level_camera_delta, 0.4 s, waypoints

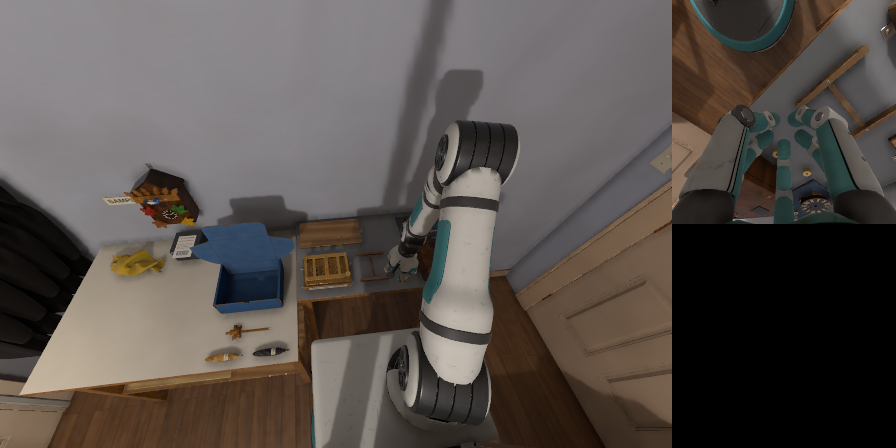R 241 881 464, 0 100 0, 4 0 100, 27, tips 0 -21 146, 20 -7 146, 13 18 147, -13 17 147, -20 -7 147. Base. Camera 1829, 0 78 62, 100 0 0

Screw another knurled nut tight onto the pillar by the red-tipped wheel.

R541532503500439500499t500500500i501500501m500500501r500501500l500500500 B500500500
